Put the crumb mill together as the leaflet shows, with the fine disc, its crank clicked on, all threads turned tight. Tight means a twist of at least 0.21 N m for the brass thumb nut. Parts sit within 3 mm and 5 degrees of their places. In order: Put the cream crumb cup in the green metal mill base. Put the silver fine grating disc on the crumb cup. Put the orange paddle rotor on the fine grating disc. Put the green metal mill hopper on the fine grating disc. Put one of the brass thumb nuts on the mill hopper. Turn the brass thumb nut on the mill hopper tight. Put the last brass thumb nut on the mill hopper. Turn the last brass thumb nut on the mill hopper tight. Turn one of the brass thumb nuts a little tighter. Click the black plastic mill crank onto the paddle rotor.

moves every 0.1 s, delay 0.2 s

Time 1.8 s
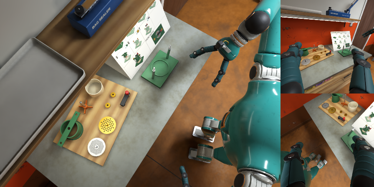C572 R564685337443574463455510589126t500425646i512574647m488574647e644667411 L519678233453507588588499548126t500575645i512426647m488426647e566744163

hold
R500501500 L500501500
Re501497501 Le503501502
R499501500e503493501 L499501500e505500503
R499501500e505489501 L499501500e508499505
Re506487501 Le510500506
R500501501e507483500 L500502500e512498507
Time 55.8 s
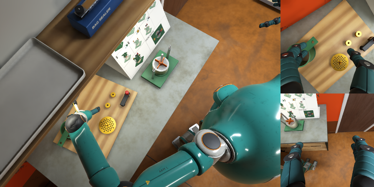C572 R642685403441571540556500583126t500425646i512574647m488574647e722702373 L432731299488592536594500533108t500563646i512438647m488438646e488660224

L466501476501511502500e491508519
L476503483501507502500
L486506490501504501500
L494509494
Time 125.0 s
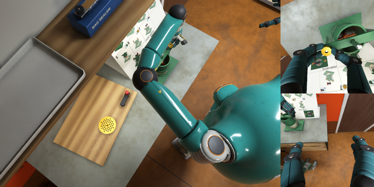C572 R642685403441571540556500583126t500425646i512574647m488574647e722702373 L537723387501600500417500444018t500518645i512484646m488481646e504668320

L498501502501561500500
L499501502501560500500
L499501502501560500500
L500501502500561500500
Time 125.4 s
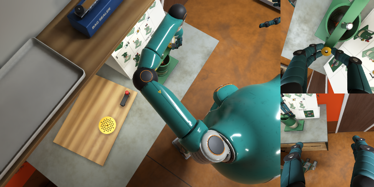C572 R642685403441571540556500583126t500425646i512574647m488574647e722702373 L536723387501600500402501518018t500518645i512484646m488481646e504670320

L500501502500561501500
L500501502501561500500
L501501502501561500500
L501501501501560500500
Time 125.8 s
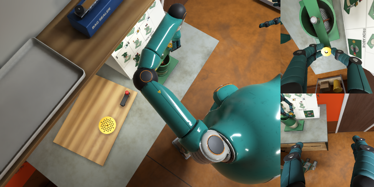C572 R642685403441571540556500583126t500425646i512574647m488574647e722702373 L536723388500600499452501588018t500517645i512484646m488481646e504671321

L501501501501560500500
L501501501501560500500
L501501500501561500500
L501501500501561500500
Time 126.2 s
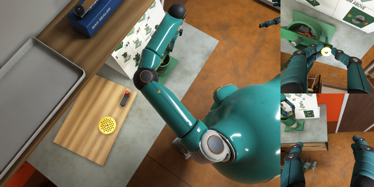C572 R642685403441571540556500583126t500425646i512574647m488574647e722702373 L537723388501600500539500592018t500517645i512484646m488481646e505672321

L501501499500560500500
L500501499500560500500
L500501499501560500500
L500501499501560500500
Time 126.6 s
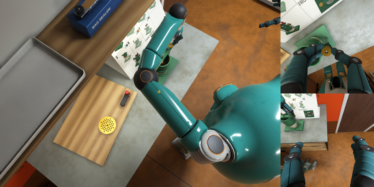C572 R642685403441571540556500583126t500425646i512574647m488574647e722702373 L537723388501600500597500526018t500518645i512484646m488481646e505673321

L499501499501561500500
L499501498501560500500
L498500498500560500500
L498500499500560500500
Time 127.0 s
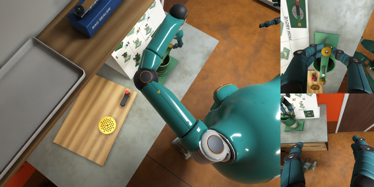C572 R642685403441571540556500583126t500425646i512574647m488574647e722702373 L538723388500600500580500440018t500518645i512484646m488482646e505673321

L498501499500558500500t500493498i500503499m500507498
L497501499500544500500t500497499i500501499m500502499
L498501500500528500500t500501500i500499500m500499500
L498501500500513500500t500502500i500498500m500498500
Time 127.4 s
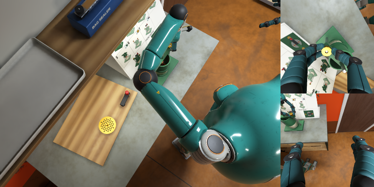C572 R642685403441571540556500583126t500425646i512574647m488574647e722702373 L538723387501600500505500400018t500518645i512484646m488482646e504674321

L498500500500504500500t500503500i500497500m500497500
Lt500504500i500496500m500496500
Lt500505500i500494500
hold
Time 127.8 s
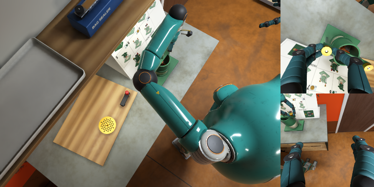C572 R642685403441571540556500583126t500425646i512574647m488574647e722702373 L537723387500600500479500402023t500521645i512482646m488479646e504674321

L501500500500486500500
L501500501500463500500m500499500
L501500501500446500500
L501500501499441500500
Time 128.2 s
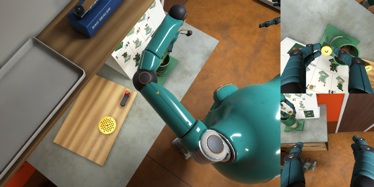C572 R642685403441571540556500583126t500425646i512574647m488574647e722702373 L537723387501600500487500401032t500525645i512476646m488476646e504674321

L501500501499440500500
L500500501500439500500
L500500501500440500500
L500500501499439500500
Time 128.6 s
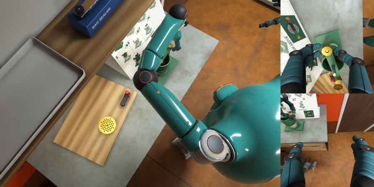C572 R642685403441571540556500583126t500425646i512574647m488574647e722702373 L537723388501600499565499424033t500526645i512476646m488476646e504674321

L500500502499440500500
L499500501500440500500
L499500501500440500500
L499500501499440500500
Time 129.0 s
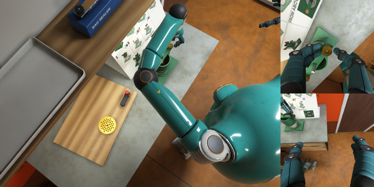C572 R642685403441571540556500583126t500425646i512574647m488574647e722702373 L537723388501600499600500504033t500526645i512476646m488476646e505673321

L499500501499439500500
L499500500500440500500
L499500499500440500500
L499500499499440500500
